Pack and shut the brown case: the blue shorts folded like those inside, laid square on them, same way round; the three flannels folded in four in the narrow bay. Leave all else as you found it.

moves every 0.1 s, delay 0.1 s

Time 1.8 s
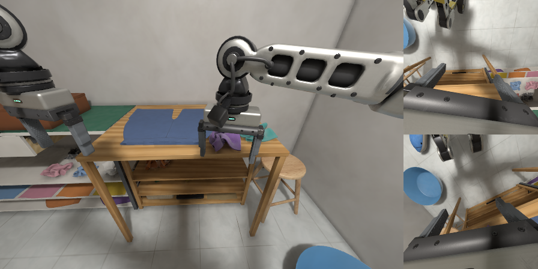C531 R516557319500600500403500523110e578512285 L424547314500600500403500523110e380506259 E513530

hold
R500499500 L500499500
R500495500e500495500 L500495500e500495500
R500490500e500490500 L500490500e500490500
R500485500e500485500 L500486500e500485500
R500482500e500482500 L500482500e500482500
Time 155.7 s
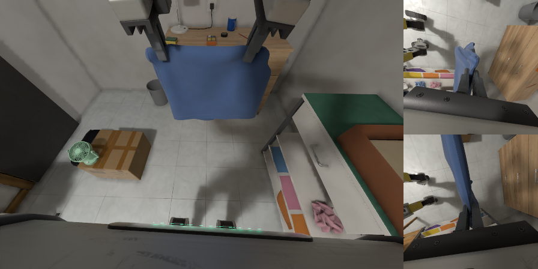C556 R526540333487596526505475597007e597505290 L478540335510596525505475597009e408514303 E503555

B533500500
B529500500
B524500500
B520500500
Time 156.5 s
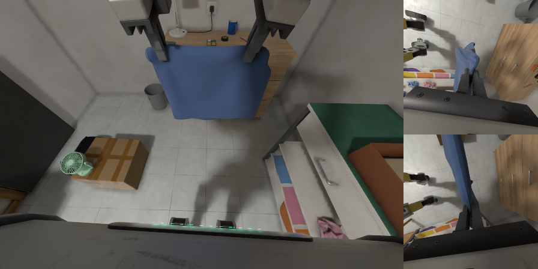C556 R526540333487596526505475597007e597505289 L478540335510596525505475597009e408514302 E503555

B503500494
B506500487
B509500480
B512500473
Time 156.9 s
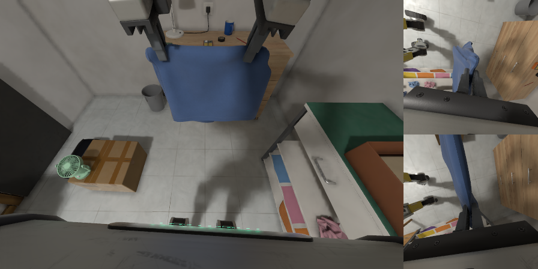C556 R526540333487596526505474597007e597505290 L478540335510596525505474597009e408514302 E503555

R501499500 B515500466
L501500500 B517499460
R501500500 B520499455
B523499450
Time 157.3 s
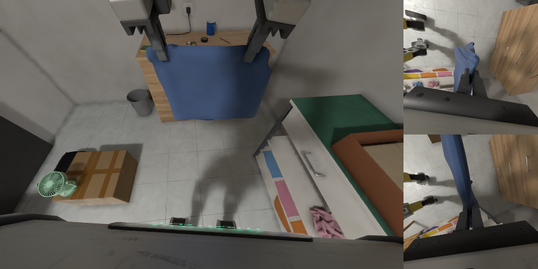C556 R526540333487596526505474597007e596505290 L479540335510596525505475597009e407514300 E503555

R501500500 B525499444
B527499439
R501500500500501500500 L501499500 B528498434
B530498430
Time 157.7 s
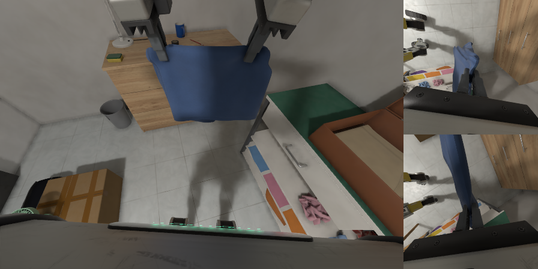C556 R526540332487596526505474597007e596505291 L479540335510596525505475597009e407514299 E503555

B532498427
R501499500 B533498425
B534497422
B535497420
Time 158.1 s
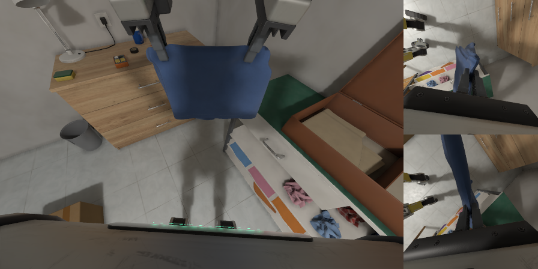C556 R527540332488596526506474597007e598505290 L479540335510596525505475597009e409514303 E503555

L501500500 B536497418
B536497418
B536498418
B535498418
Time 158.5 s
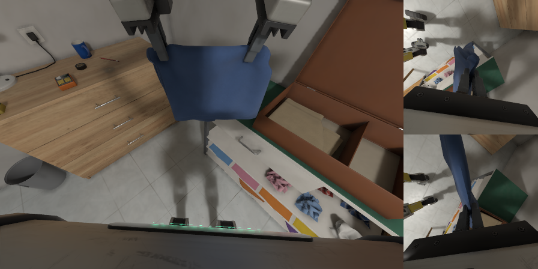C556 R527540332488596526506474597007e598505289 L479540335510596525505475597009e409514303 E503555

B535497419
B535497421
B534498423
B532498426
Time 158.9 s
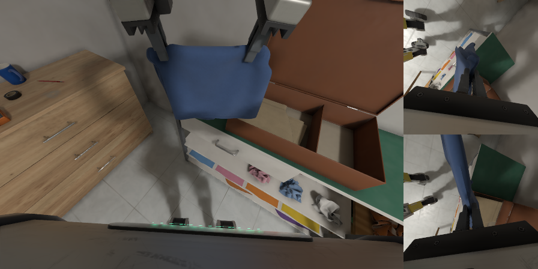C556 R527540332487596526506474597007e595505291 L479540335510596525505475597009e406514298 E503555

B531498429
B530498433
B528498437
B525499442
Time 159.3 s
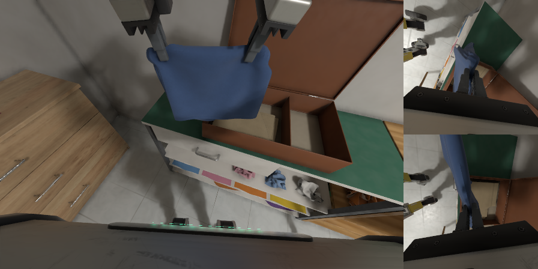C556 R527540332487596526506474597007e596505290 L479541335510596525505475597009e407514299 E503555

B523499447
R499499499 L499499499 B521499452
B518499458
B516499464
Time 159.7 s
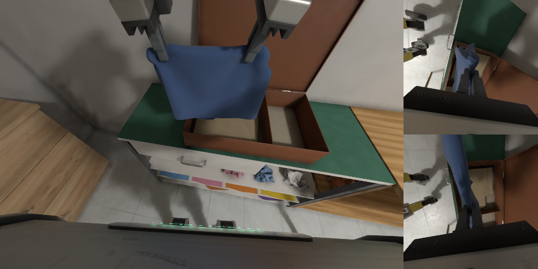C556 R526540332487596526505474597007e597505290 L479540335510596525505475597009e409514303 E503555

B513500470
L499499499 B510500477
R499500500 B507500484
L499499499 B504500490
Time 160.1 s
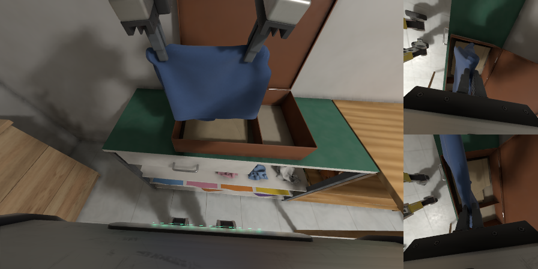C556 R526540332487596526505475597007e597505290 L478540335510596525505475597009e408514303 E503555

hold
hold
hold
hold
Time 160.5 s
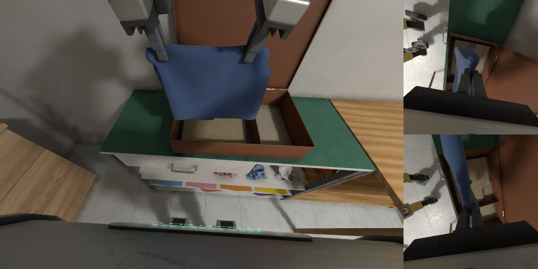C556 R526540333488596526506474597007e597505290 L478540335510596525505474597009e408514303 E503555

E499497
E495483
E489466
E487461
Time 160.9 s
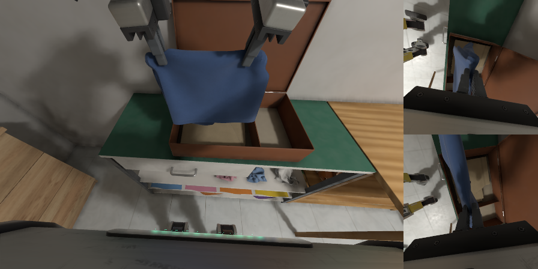C553 R525541332487596526504474597007e597505291 L477541334510596525504475597009e408515301 E502553

hold
hold
hold
hold
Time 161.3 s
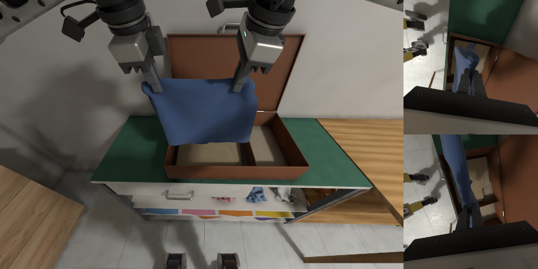C547 R521543332486596525501474597007e594507293 L473543332509596525500475597009e405517296 E500546

hold
hold
hold
hold
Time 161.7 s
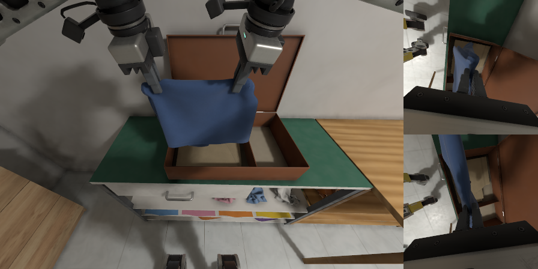C547 R521543332486596525500474597007e594507293 L473543332509596525500475597009e405517296 E500546

hold
hold
hold
hold
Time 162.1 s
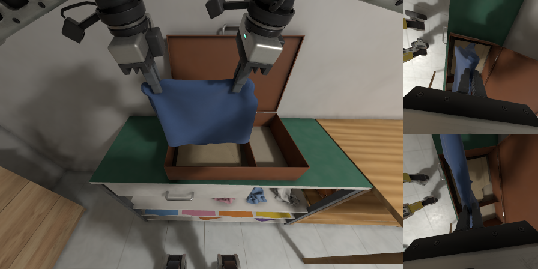C547 R521543332486596525500474597007e594507293 L473543332509596525500475597009e405517296 E500546

hold
hold
hold
hold
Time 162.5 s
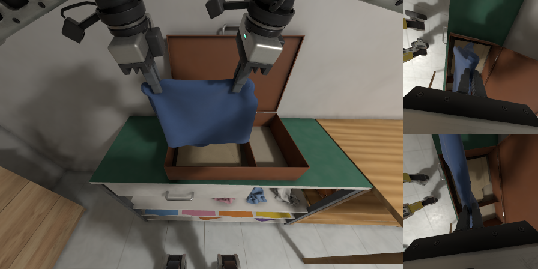C547 R521543332486596525500474597007e594507293 L473543332509596525500475597009e405517296 E500546

R504500512501500500500 L504500512501500500500
R507501524503501499500 L507501525503501500500
R508502529503501499500 L508502530503501500500
R508502528503501499500 L508501529503500500500
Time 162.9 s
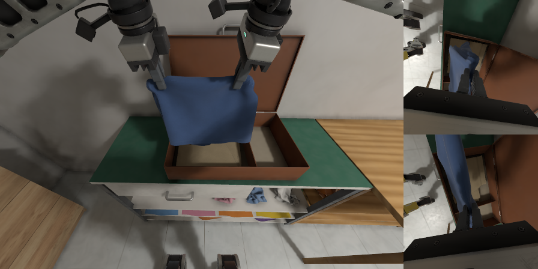C547 R523544339487595528501472596007e594508294 L475544339509596527501472596009e407517298 E500546

R508501527503501499500 L508501528504500500500
R508501528503501499500 L508501528504501500500
R507501528504501499500 L507501529503501500500
R507501528504500499500 L507501529504500500500
